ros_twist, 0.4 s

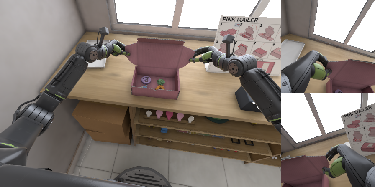R 656 -168 965, 30 76 -57, 93 -36 1, 29, tips 15 25 125, 24 68 125, 6 68 126, -10 40 66, -22 38 59. L 654 155 958, 28 -76 -58, -94 -34 0, 0, tips 13 -42 123, 22 -53 124, 7 -55 125, -10 -43 56, -22 -42 51. Base. Head 8 53. Camera 97 11 1373, 59 8 -80, 14 -99 0

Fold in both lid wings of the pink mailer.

right_twist: {linear: {x: 0.005, y: 0.031, z: -0.011}, angular: {x: 0.02, y: 0.00, z: 0.05}}
right_gripper: {position: 0.026}
right_thumb: {thumb_x: 0.000, thumb_y: -0.003, thumb_z: 0.000}
right_index: {index_x: 0.000, index_y: 0.003, index_z: 0.000}
right_middle: {middle_x: 0.000, middle_y: 0.001, middle_z: 0.000}
right_ring: {ring_x: 0.000, ring_y: 0.000, ring_z: 0.000}
right_little: {little_x: 0.000, little_y: 0.000, little_z: 0.000}
left_twist: {linear: {x: 0.000, y: 0.000, z: 0.000}, angular: {x: 0.00, y: 0.00, z: 0.00}}
left_gripper: {position: 0.000}
left_thumb: {thumb_x: 0.000, thumb_y: 0.000, thumb_z: 0.000}
left_index: {index_x: 0.000, index_y: 0.000, index_z: 0.000}
left_middle: {middle_x: 0.000, middle_y: 0.000, middle_z: 0.000}
left_ring: {ring_x: 0.000, ring_y: 0.000, ring_z: 0.000}
left_little: {little_x: 0.000, little_y: 0.000, little_z: 0.000}
cmd_vel: {linear: {x: 0.000, y: 0.000}, angular: {z: 0.000}}
head: {pan: 0.00, tilt: 0.00}
